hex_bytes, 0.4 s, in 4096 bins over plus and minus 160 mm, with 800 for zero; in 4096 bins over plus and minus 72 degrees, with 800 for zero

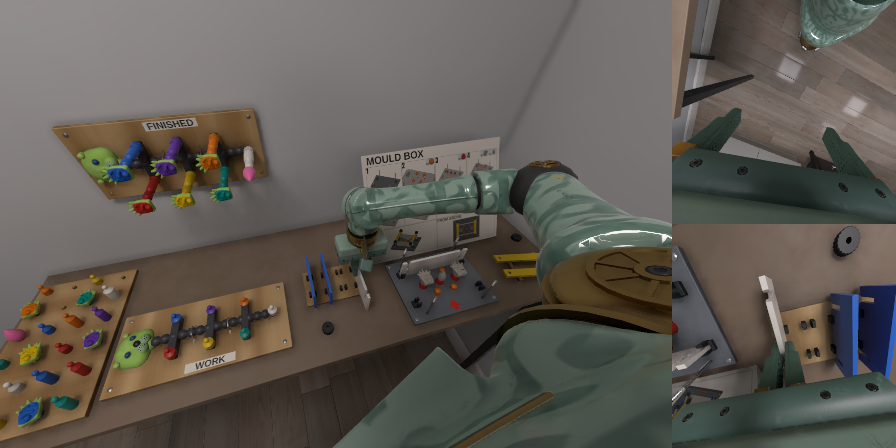R 56 524 370, -1 100 -1, -97 -1 -24, 5. L -463 451 -185, 0 100 2, 47 2 -88, 110. Base. Head -36 44. Camera 581, 0 70 72, 100 0 0

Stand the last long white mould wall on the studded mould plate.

8FA7344D37FC80198CFFB800800800800800800000800800800800800
